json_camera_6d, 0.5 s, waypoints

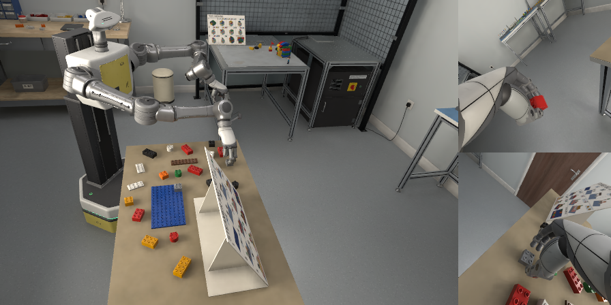R 2 22 1390, -8 80 59, 28 59 -76, 43, tips 14 21 134, 25 80 135, 7 80 135, -11 43 71. L -54 -284 1706, -7 80 59, -100 -4 -6, 25, tips 15 -30 134, 26 -71 135, 7 -71 135, -11 -47 60. Base. Camera 884, 7 -80 -59
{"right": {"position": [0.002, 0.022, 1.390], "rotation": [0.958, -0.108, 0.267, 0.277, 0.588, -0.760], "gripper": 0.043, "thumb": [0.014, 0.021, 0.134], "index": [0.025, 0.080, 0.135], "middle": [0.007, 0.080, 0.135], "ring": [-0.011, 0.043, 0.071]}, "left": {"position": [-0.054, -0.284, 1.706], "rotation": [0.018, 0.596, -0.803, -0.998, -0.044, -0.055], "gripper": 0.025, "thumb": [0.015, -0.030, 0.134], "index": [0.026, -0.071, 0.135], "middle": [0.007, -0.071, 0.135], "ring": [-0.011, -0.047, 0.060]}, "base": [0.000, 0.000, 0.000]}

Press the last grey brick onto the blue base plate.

{"right": {"position": [0.001, 0.039, 1.401], "rotation": [0.958, -0.110, 0.265, 0.278, 0.587, -0.761], "gripper": 0.026, "thumb": [0.015, 0.030, 0.134], "index": [0.025, 0.072, 0.135], "middle": [0.006, 0.071, 0.135], "ring": [-0.011, 0.043, 0.071]}, "left": {"position": [-0.054, -0.284, 1.706], "rotation": [0.018, 0.597, -0.802, -0.998, -0.043, -0.054], "gripper": 0.010, "thumb": [0.018, -0.071, 0.116], "index": [0.023, -0.048, 0.127], "middle": [0.006, -0.050, 0.126], "ring": [-0.011, -0.046, 0.060]}, "base": [0.000, 0.000, 0.000]}
